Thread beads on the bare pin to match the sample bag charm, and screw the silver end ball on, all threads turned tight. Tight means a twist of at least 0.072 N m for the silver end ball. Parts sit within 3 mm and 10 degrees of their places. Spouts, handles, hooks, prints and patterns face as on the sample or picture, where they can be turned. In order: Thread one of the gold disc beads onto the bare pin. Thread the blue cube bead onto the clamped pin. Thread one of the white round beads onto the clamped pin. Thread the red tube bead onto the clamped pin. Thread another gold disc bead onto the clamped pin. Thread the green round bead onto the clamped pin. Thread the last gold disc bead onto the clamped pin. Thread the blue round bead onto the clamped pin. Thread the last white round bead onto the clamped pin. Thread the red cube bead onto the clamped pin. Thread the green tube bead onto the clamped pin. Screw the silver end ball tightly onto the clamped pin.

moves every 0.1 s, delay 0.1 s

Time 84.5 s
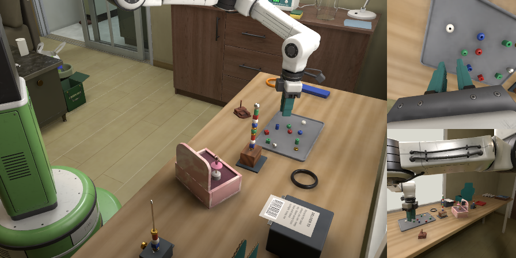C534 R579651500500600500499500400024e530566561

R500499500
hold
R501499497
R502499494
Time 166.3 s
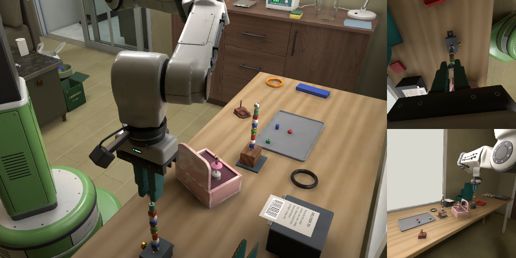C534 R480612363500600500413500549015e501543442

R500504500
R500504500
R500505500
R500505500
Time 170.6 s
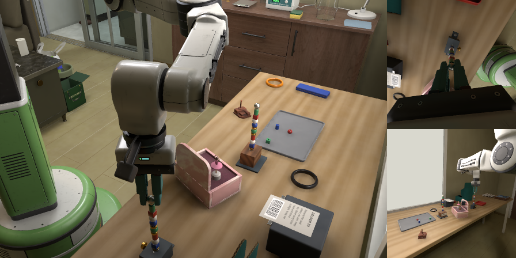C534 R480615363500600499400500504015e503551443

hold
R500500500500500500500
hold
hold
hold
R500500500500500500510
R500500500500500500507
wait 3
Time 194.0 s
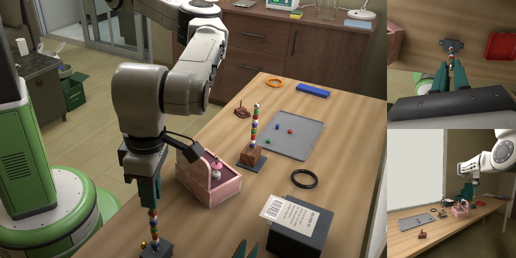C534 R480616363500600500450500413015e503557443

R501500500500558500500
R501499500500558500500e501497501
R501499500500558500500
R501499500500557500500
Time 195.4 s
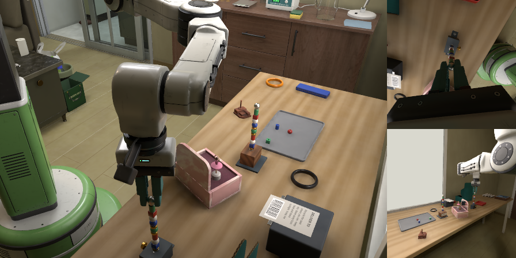C534 R481616364500600500400500503022e503557443

hold
R499500500500492500500
R500500500500471500500e500498500
R500500500500453500500
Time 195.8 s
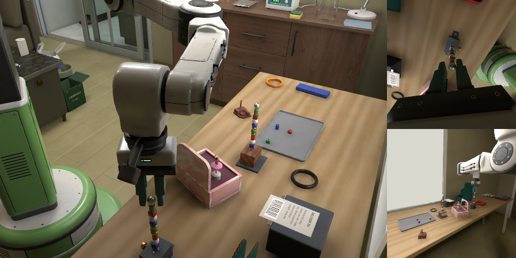C534 R481616364500600500401500486022e503557443

R500500500500446499500
R499501500500445499500e500499501
R499499500500445500500
R500499500500445500500
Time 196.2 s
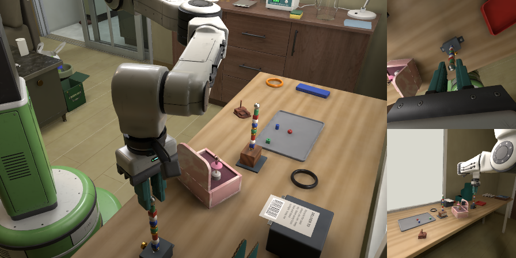C534 R480616363500600500448500414022e503557443

R500500500500445500500e501499502
R500500500500445500500
R501499500500444500500
R500500500500444500500
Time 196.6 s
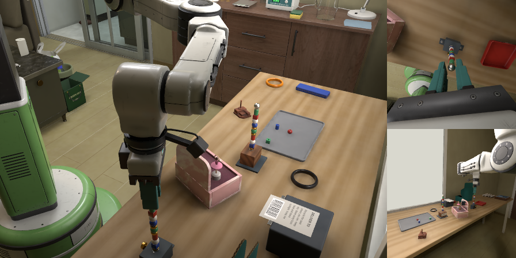C534 R481616363500600500516500401022e503557443

R500500500500445499500e500501501
R499500500500445499500
R499499500500445500500e500497500
R500500501500445500500
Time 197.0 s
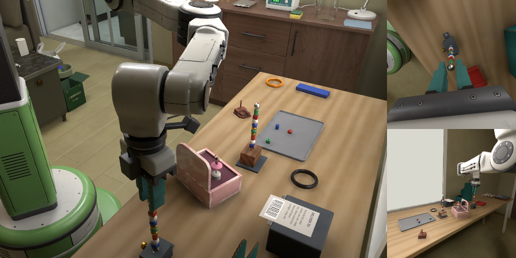C534 R480616363500600500582500443022e503558443

R501499501500444500500
R500500500500444500500
R500500500500445500500e500499500
R499499500499445500500
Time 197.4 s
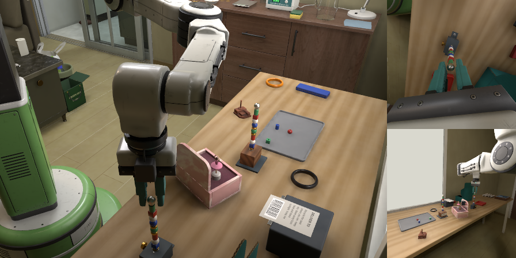C534 R481616364500600500598500519022e503558443

R500499500499445500500
R500500500500445500500
R500500500500444500500e499500499
R499500500500444500500
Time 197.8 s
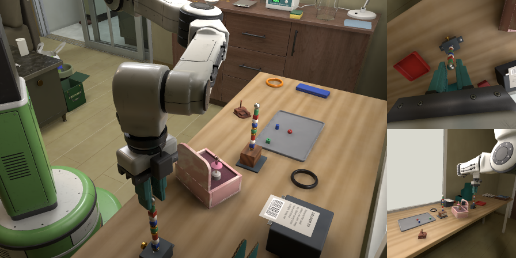C534 R480616363500600500555500584022e503558443

R500500500500445500500
R500500500500445500500e499501499
R500499500500445500500
R500499500499445500500
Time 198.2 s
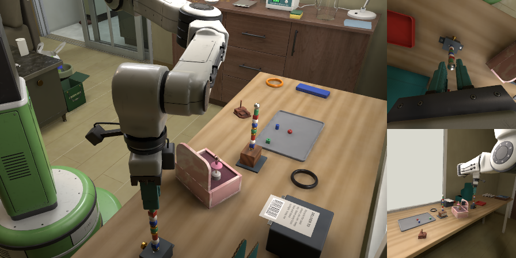C534 R481616363500600500469500595022e503559443

R500501500499444500500e502501502
R500500500500450500500
R500499500500465500500
R499499500500477500500
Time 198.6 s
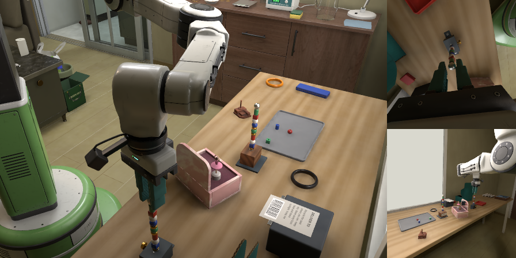C534 R480616363500600500419500559022e503559443

R500500501500482500500
R500500500500484500500
R500500500500484500500
R499499500500484500500e498514501
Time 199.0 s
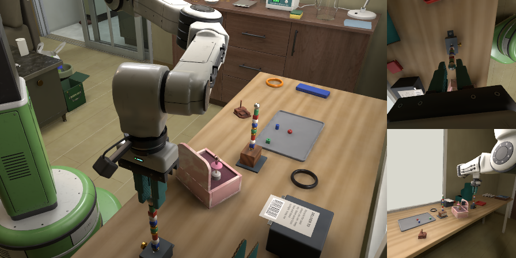C534 R481616363500600500409500540022e503560443

R499499500500489500500e497519501
R500501500500495500500
hold
R501500500500500500485
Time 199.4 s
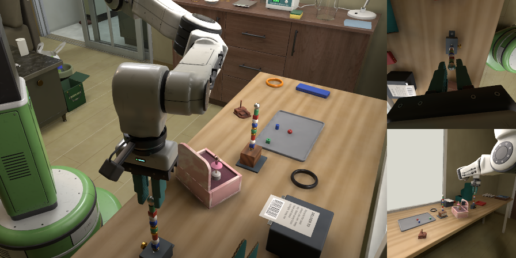C534 R480616363500600500405500531022e502565443

hold
hold
hold
hold
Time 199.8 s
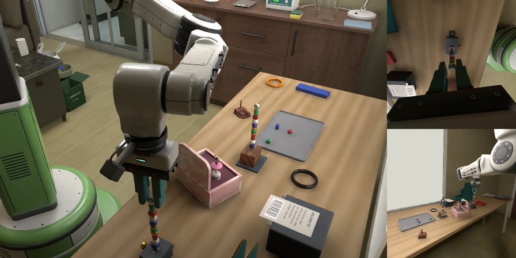C534 R480616364500600500405500531015e502565443

hold
hold
hold
R501499500500522499500
R501499500500544499500
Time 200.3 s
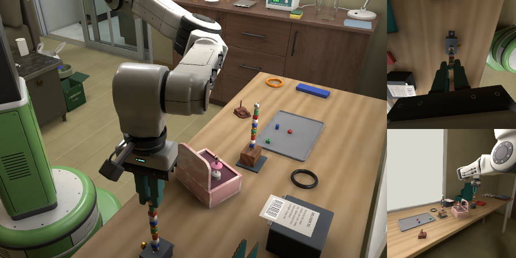C534 R480616364500600500409500541015e502565443

R501499500500555500500
R501499500500555500500
R501500500500555500500e501496500
R501500500500556500500
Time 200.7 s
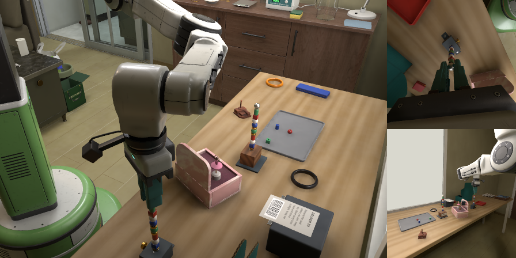C534 R480616363500600500475500597014e502564443

R501500500500556500500
R501500500500555499500e501495500
R501500500500555499500
R501500500500556500500
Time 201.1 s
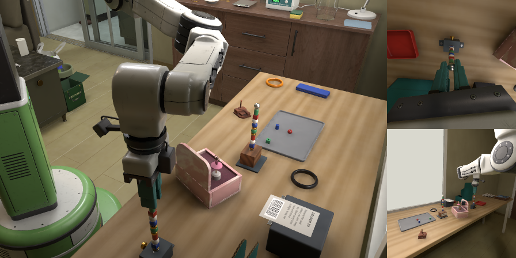C534 R480616363500600500552500585014e502563443

R501500500500556500500
R501500500500555500500e501496500
R501500500500555499500
R501500501500556499500
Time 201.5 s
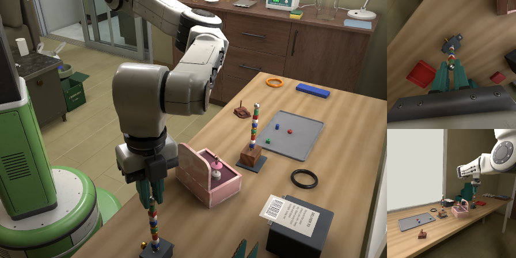C534 R480616363500600500598500521015e503562443

R501500501500556499500
R501500501501555499500e500496500
R501500501501555499500
R501500500500556499500
